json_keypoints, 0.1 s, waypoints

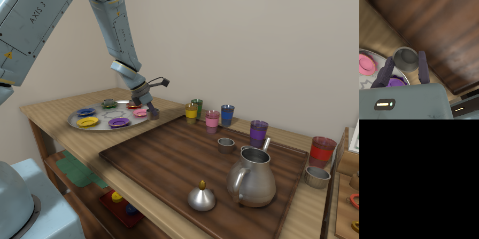R 554 70 94, 38 -22 -90, -51 -86 0, 52. Base. Camera 104 -438 346, 70 60 -39, 65 -76 0
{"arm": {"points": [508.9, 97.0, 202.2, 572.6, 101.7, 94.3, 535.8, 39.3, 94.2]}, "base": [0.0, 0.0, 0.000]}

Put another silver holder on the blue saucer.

{"arm": {"points": [493.2, 173.2, 202.4, 553.7, 177.7, 94.3, 525.3, 121.8, 94.2]}, "base": [0.1, 0.7, 0.000]}
